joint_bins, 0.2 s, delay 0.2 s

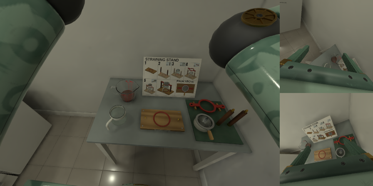R joints 108 -23 79 113 -4 -144 160, 496 -383 517, 70 21 -69, 5 -97 -25, 110. L joints 122 -23 64 138 50 125 -108, 310 457 571, 68 27 -68, 64 -67 37, 110. Torso joints 407. Base. Head 6 47. Camera 124 9 684, 68 7 -73, 10 -100 0

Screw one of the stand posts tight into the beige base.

128 127 128 129 128 128 128 255 129 129 129 128 128 128 127 255 128 128 128 128 128 128
